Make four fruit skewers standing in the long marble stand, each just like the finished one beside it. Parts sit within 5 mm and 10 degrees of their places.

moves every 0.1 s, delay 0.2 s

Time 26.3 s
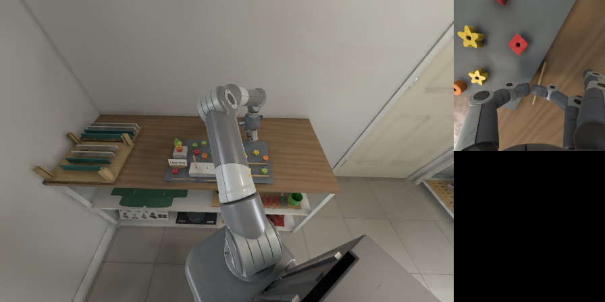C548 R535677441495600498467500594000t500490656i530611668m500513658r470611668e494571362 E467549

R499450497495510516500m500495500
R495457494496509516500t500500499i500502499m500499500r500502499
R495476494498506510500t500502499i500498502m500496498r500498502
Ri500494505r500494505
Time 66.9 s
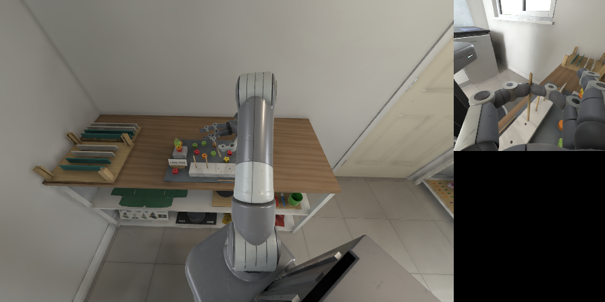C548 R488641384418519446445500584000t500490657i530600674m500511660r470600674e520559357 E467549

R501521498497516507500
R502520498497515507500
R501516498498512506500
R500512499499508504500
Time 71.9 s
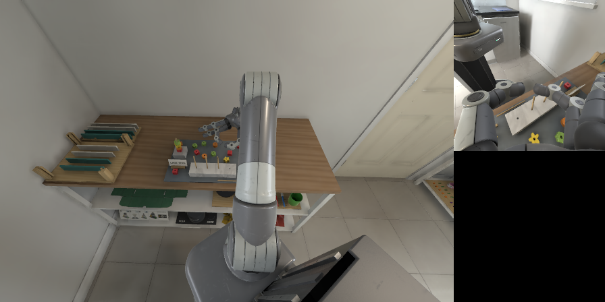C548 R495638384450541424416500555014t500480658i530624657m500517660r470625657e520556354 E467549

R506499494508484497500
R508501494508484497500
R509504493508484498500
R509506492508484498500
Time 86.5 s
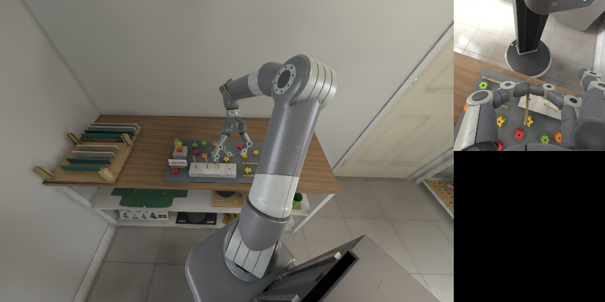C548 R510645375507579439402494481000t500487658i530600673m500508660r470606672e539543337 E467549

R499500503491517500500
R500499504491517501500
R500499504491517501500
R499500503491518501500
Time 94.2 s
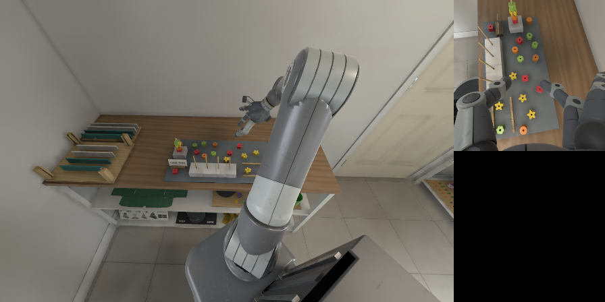C548 R517640418445583512524501597056t500453676i530624658m500532678r470625657e538535325 E467549

R501530515495504481500t500502499i500500499m500495499r500499501
R499535510495504482500t500503500i500501499m500500501r500500499
R499540505495503482500t500501500m500498500
R499542501495503483500t500505499i500501499m500495499r500498502
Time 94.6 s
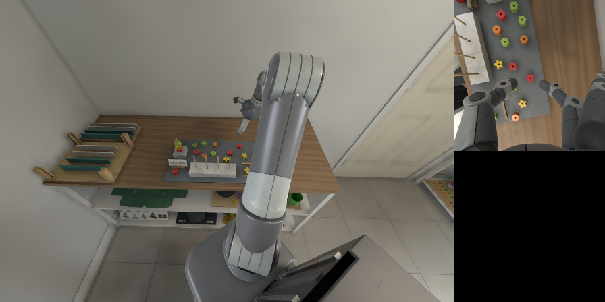C548 R519650428470595509530501595041t500465676i530623658m500529678r470625657e530539335 E467549

R498539499496503485500t500501500i500503497m500501500r500503497
R499535498497502488500t500503500i500504497
R500528499498501493500
R500521499499500497500i500503497r500505496
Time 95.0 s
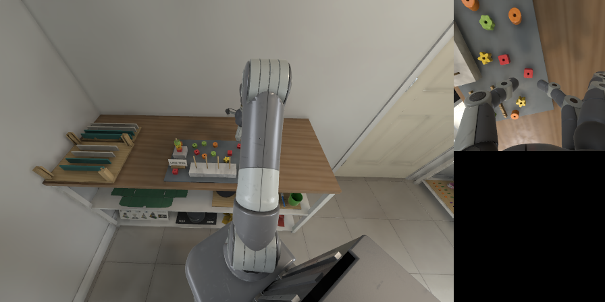C548 R519667430493600502535500594036t500467675i530621660m500525677r470621660e519545344 E467549

R500512499r500503497
R500504499r500504496
Rr500501499
hold
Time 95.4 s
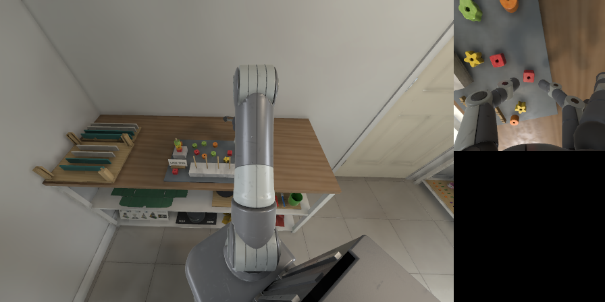C548 R519676429500600500535500594037t500468676i530624657m500529678r470624658e516550349 E467549

R500501500
R500509500
R501518500
R501521499
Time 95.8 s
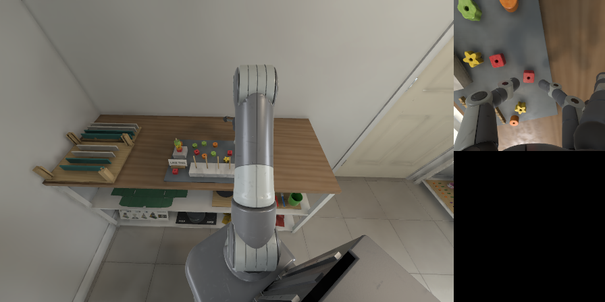C548 R519677430500600501535500594037t500468676i530624657m500529678r470625657e516550349 E467549

R500518500
R499511500
hold
hold
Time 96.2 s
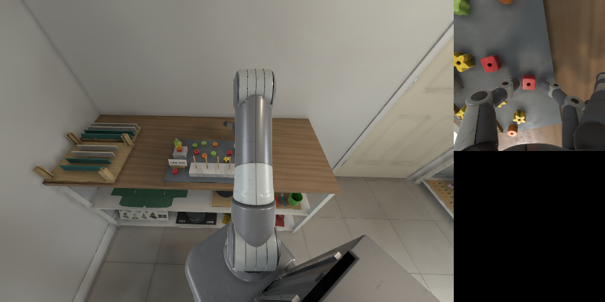C548 R519685429500600500535500594037t500468676i530624657m500529678r470625657e516553352 E467549

hold
Rt500501500m500498500
Rt500504500m500495500
hold
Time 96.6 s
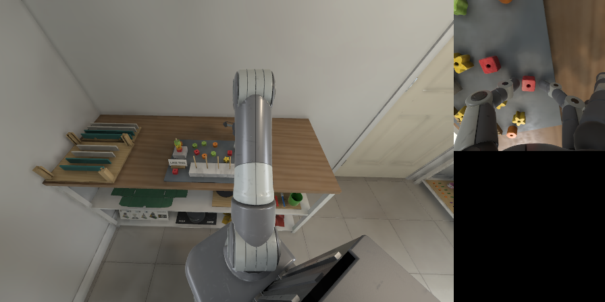C548 R519686430500600500535500594037t500468676i530624657m500529678r470625657e516554353 E467549

Rt500504500m500495500
Rt500504500m500495500
Rt500504500m500495500
Rt500504500m500495500
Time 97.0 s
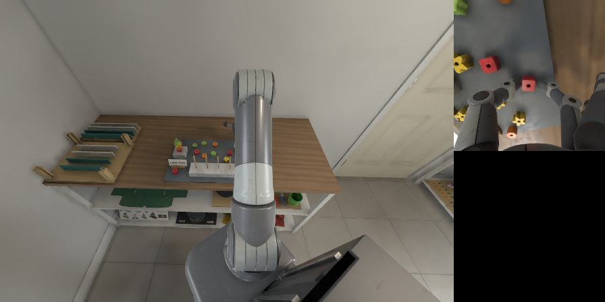C548 R519686430500600500535500594028t500472676i530624657m500524678r470625657e516554353 E467549

Rt500501500m500498499
Rt500503499i500497502m500494498r500497502
Rt500506498i500493506m500490496r500493506
Rt500507498i500493506m500488496r500493506
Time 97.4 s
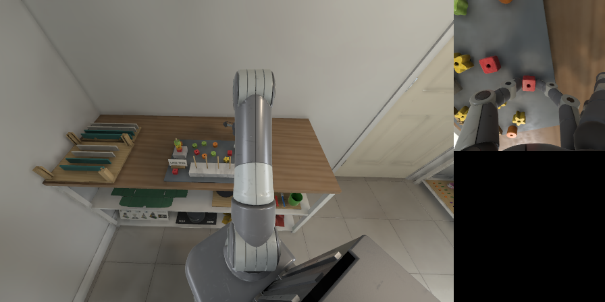C548 R519686430500600500535500594024t500474676i530624657m500521678r470624658e516554353 E467549

R500493499t500508498i500492506m500488496r500492506
R500482499i500492506r500492506
R497469497500499500500i500492506r500492506
R491461493500496500500i500492505r500492505e499480481
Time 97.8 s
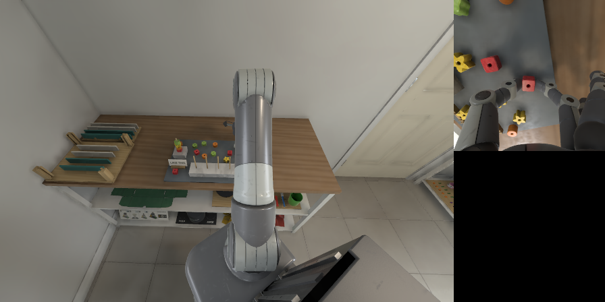C548 R519682429500600501535500594021t500475676i530615665m500519678r470615665e516552351 E467549

R480462485500495500500i500492505r500492505e496477476
R469469476499494499500i500492505r500492505e490477474
R461476471499494499500i500492505r500492505
R459480470499494500500i500492504r500492504
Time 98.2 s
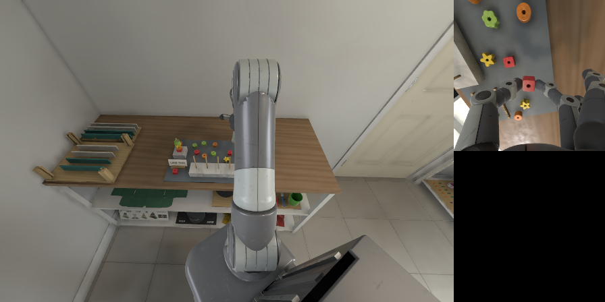C548 R513668425500600501530499595021t500475676i530606670m500520678r470606670e515545344 E467549

R460482469499494500500
R460482468499494500500
R459482468500494500500i500496501r500496501
R458482469500494500500
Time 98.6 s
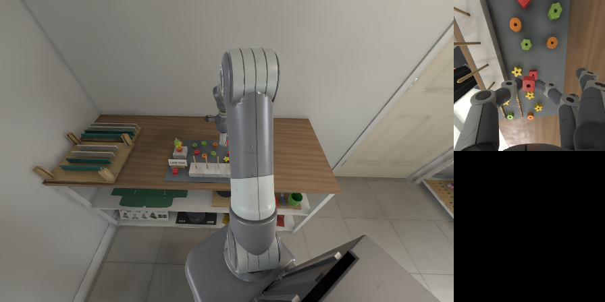C548 R495659411500600501521499598021t500475676i530598675m500520678r470598675e509536332 E467549

R459483469499494500500
R459483469499494500500
R461484470499495501500
R465485472499495501500
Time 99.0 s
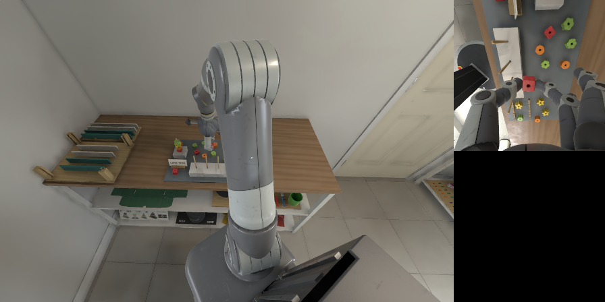C548 R475650396500600501511499599021t500475676i530594676m500520678r470594676e504528317 E467549

R472488478499496500500
R479490484499497500500
R487495490499498500500
R495498496
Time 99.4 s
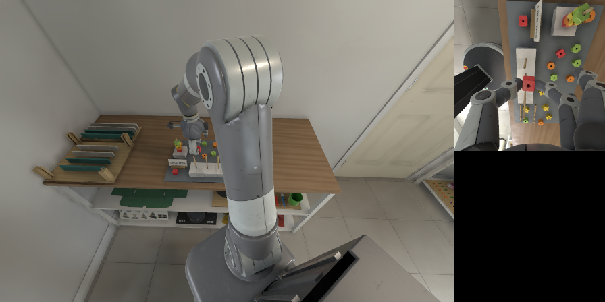C548 R462645386500600500505500600021t500475676i530594676m500520678r470594676e502526310 E467549

R499500500
hold
hold
R498505501
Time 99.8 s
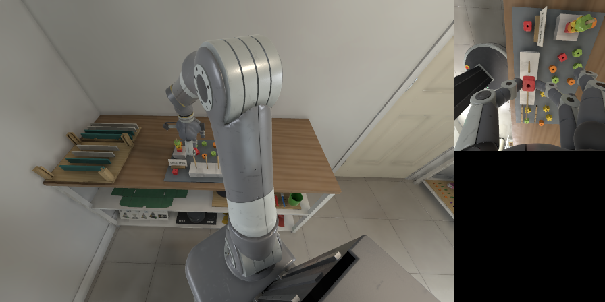C548 R461644385500600500504500600021t500475676i530594676m500520678r470594676e502526310 E467549

R494512501
R493516501
R496516500
R499513500
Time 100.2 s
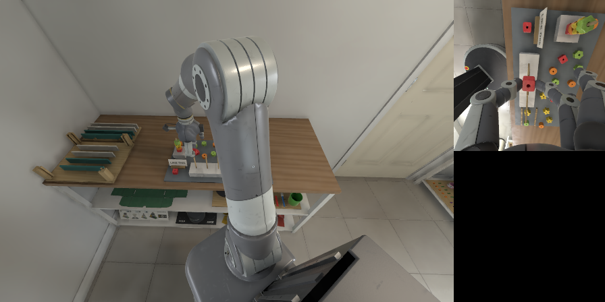C548 R459648385500600500504500600021t500475676i530594676m500520678r470594676e501527312 E467549

R500512499
R500517500
R500524500
R500529500
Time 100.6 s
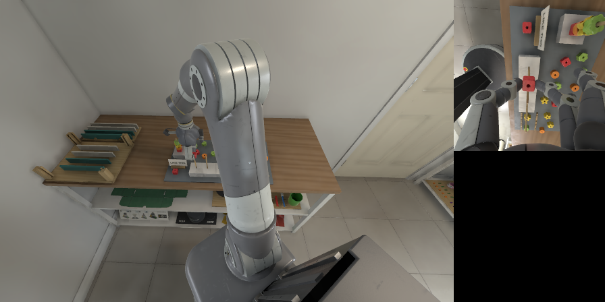C548 R458654385500600500504500600021t500475676i530594676m500520678r470594676e499528315 E467549

R500532500
R500533499
R500532500
R501525500
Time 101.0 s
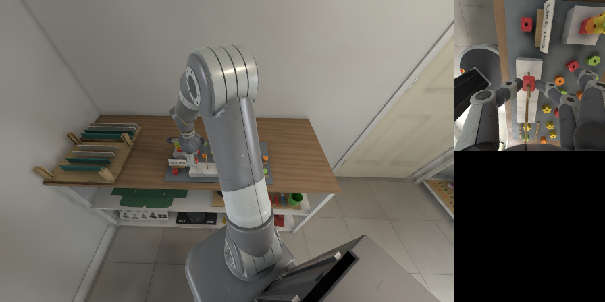C548 R458669385500600499504501600021t500475676i530594676m500520678r470594676e496533324 E467549

R501517500
R500509500
R500503500
hold
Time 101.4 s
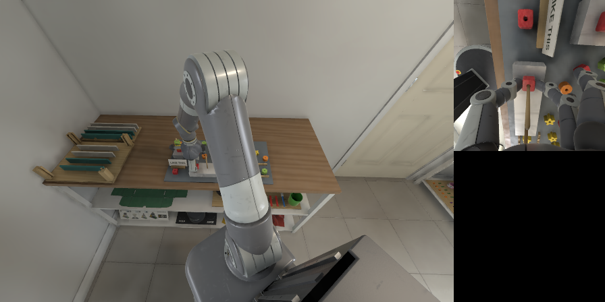C548 R458677385500600500504500600021t500475676i530594676m500520678r470594676e493536328 E467549

hold
hold
Rt500505498m500493498
Rt500501500m500498500
R500500500t500499500m500501500
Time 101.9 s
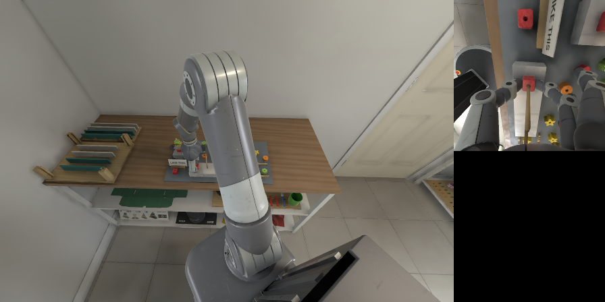C548 R458677385500600500504500600021t500475675i530594676m500520678r470594676e493536328 E467549

R500498500t500497500m500502500
R500492500t500496500m500503500
R500482500t500494500i500504498m500506500r500504498
R500468500t500493500i500514493m500508500r500515492
R501458500500499500500t500496500i500522488r500522488
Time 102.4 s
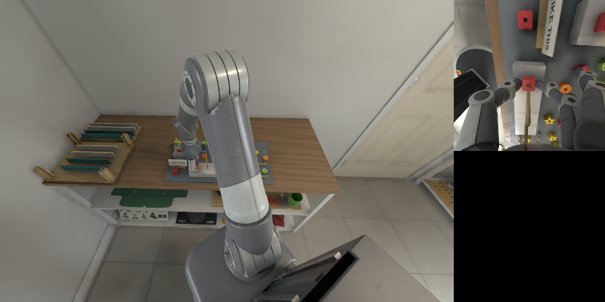C548 R458675385500600500504500600027t500472676i530594676m500523678r470594676e494535327 E467549

R501452501i500519489r500521488
R501453504500499500500i500514491m500502500r500513491
R505465517499498500500i500511492r500509492
R510481531499498500500r500505495
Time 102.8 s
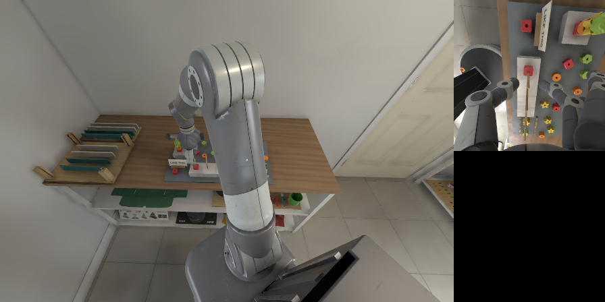C548 R459656386500600501503499600039t500467676i530615665m500530678r470617664e498529318 E467549

R513504539499498500500i500504496r500509492e502512527
R513523538e500518535
R511535532500499500500i500503497e497520536
R509541527501498500500i500503497r500504496
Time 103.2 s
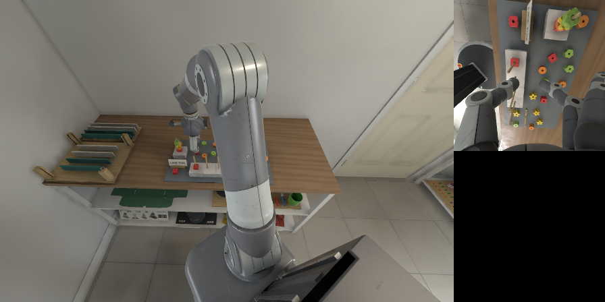C548 R464653401500600500500500600040t500467676i530621660m500530678r470622660e500533325 E467549

R506541518i500503497r500502498
R504538510501499500500i500503497
R501531505i500503497
R500522502i500503497
